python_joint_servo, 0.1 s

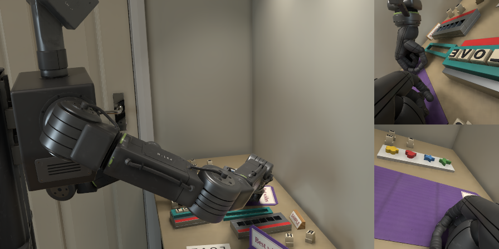R joints 58 16 -77 67 83 -46 -3, 537 51 798, -28 21 -94, 64 76 -3, 0, tips 14 35 89, 16 43 90, 5 38 53, -9 36 48, -18 35 43. L joints -12 13 -18 129 9 -68 0, 394 103 801, 13 -5 -99, -90 40 -14, 29, tips 13 -11 90, 13 -68 91, 5 -37 63, -9 -34 56, -17 -33 50. Torso joints 714. Base. Camera 59 -1019 1408, 27 92 -28, 95 -30 -4
right.servo_j([1.015, 0.284, -1.348, 1.177, 1.453, -0.806, -0.056])
right.gripper.move(0.000)
right.move_thumb(0.014, 0.035, 0.089)
right.move_index(0.016, 0.043, 0.090)
right.move_middle(0.005, 0.038, 0.053)
right.move_ring(-0.009, 0.036, 0.048)
right.move_little(-0.018, 0.035, 0.043)
left.servo_j([-0.217, 0.228, -0.306, 2.258, 0.159, -1.191, -0.007])
left.gripper.move(0.029)
left.move_thumb(0.013, -0.011, 0.090)
left.move_index(0.013, -0.068, 0.091)
left.move_middle(0.005, -0.037, 0.063)
left.move_ring(-0.009, -0.034, 0.056)
left.move_little(-0.017, -0.033, 0.050)
torso.move(0.714)
base.move(0.000, 0.000, 0.000)

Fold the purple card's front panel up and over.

right.servo_j([1.007, 0.275, -1.350, 1.157, 1.458, -0.802, -0.071])
right.move_thumb(0.019, 0.059, 0.072)
right.move_index(0.021, 0.022, 0.072)
right.move_ring(-0.009, 0.036, 0.047)
right.move_little(-0.018, 0.035, 0.044)
left.servo_j([-0.190, 0.219, -0.311, 2.230, 0.160, -1.193, -0.009])
left.move_index(0.012, -0.067, 0.091)
